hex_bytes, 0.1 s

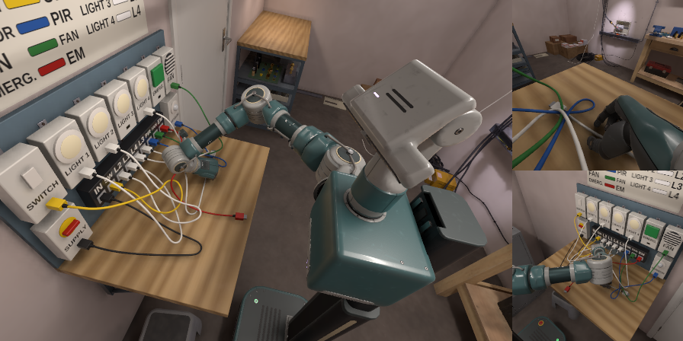R -90 723 694, -8 87 50, 99 0 15, 9, tips 16 30 125, 15 64 126, 6 43 74, -10 40 66, -21 39 59. Base. Camera 738, 11 71 70, 99 -15 0

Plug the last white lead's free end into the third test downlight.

8007FC80C800800800F3E7FE8227FF8017DD800800800800800800800800800800800800800
